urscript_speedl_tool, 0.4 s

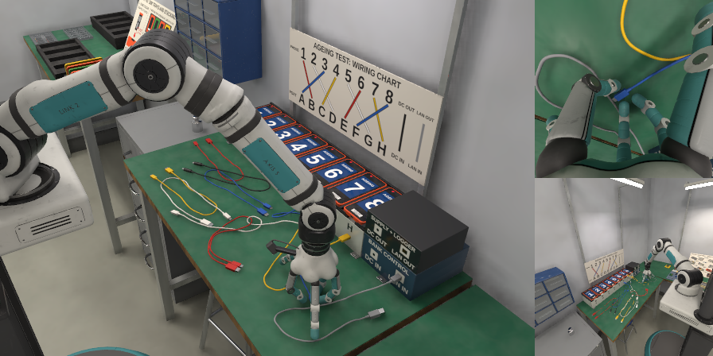R 95 847 758, 0 100 0, 96 0 27, 27, tips 0 -21 146, 111 -36 130, 13 17 146, -12 18 146, -113 -37 129. Base. Camera 861, -1 57 82, 100 1 0

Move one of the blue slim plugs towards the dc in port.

speedl(in_tool([0.000, 0.000, 0.001, 0.00, 0.00, 0.00]), a=5)
rq_move(221)
set_thumb([0.000, 0.011, -0.001])
set_index([0.000, 0.001, 0.003])
set_middle([-0.007, -0.009, -0.001])
set_ring([0.006, -0.009, -0.001])
set_little([0.000, 0.000, 0.000])
set_base([0.000, 0.000, 0.000])
